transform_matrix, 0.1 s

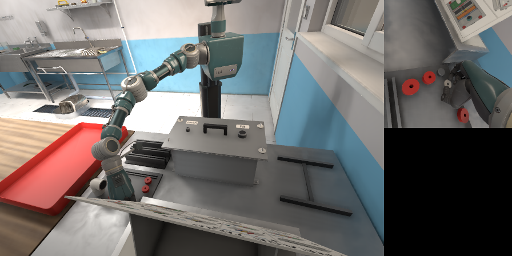R 583 -555 4, 2 0 -100, 97 24 1, 9, tips 18 30 106, 18 63 108, 7 44 67, -9 40 59, -21 40 54. Base. Camera 1012 -395 587, -80 17 -58, 26 96 -9
matrix: -0.244 0.970 0.015 0.583 0.970 0.244 -0.003 -0.555 -0.007 0.014 -1.000 0.004; gripper: 0.009; thumb: 0.018 0.030 0.106; index: 0.018 0.063 0.108; middle: 0.007 0.044 0.067; ring: -0.009 0.040 0.059; little: -0.021 0.040 0.054
base: 0.000 0.000 0.000

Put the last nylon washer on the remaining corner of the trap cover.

matrix: -0.244 0.970 0.015 0.584 0.970 0.244 -0.003 -0.555 -0.007 0.014 -1.000 0.013; gripper: 0.005; thumb: 0.018 0.031 0.105; index: 0.018 0.059 0.107; middle: 0.007 0.044 0.066; ring: -0.009 0.041 0.059; little: -0.021 0.040 0.053
